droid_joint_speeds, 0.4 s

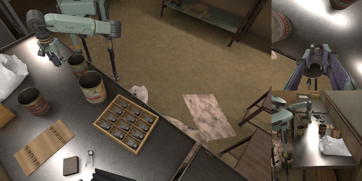R joints -45 111 59 107 58 110 -57, 597 -99 214, -1 0 -100, -30 -96 1, 26. Torso joints 609. Base. Camera 1266 256 840, -57 6 -82, 11 99 -1

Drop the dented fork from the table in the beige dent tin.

[-0.29, 0.04, 0.18, -0.38, 0.15, 0.02, 0.72, 0.92, 0.000, 0.000, 0.000, 0.000]
